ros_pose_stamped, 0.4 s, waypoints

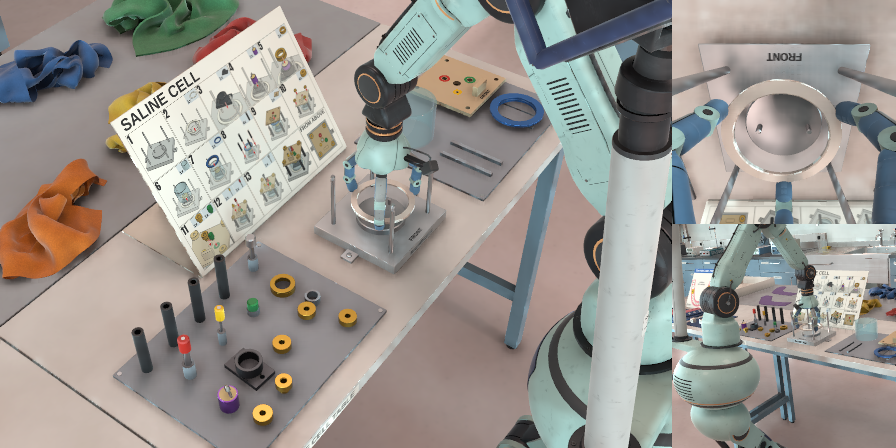R 424 -68 61, 0 0 -100, 49 87 0, 106, tips 0 -64 147, 52 30 147, -52 30 147. Base. Camera -181 870 1100, 43 -57 -70, -80 -60 -1
pose: {position: {x: 0.4237, y: -0.0681, z: 0.0608}, orientation: {x: -0.251, y: -0.968, z: 0.001, w: 0.001}}
gripper: {position: 0.1059}
thumb: {thumb_x: 0.0000, thumb_y: -0.0637, thumb_z: 0.1468}
index: {index_x: 0.0516, index_y: 0.0297, index_z: 0.1466}
middle: {middle_x: -0.0517, middle_y: 0.0296, middle_z: 0.1467}
base: {forward: 0.0000, left: 0.0000, turn_left: 0.000}

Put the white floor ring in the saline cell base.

pose: {position: {x: 0.4238, y: -0.0681, z: 0.0470}, orientation: {x: -0.248, y: -0.969, z: 0.002, w: 0.002}}
gripper: {position: 0.0913}
thumb: {thumb_x: 0.0000, thumb_y: -0.0550, thumb_z: 0.1471}
index: {index_x: 0.0396, index_y: 0.0217, index_z: 0.1467}
middle: {middle_x: -0.0395, middle_y: 0.0232, middle_z: 0.1469}
base: {forward: -0.0004, left: 0.0004, turn_left: 0.000}
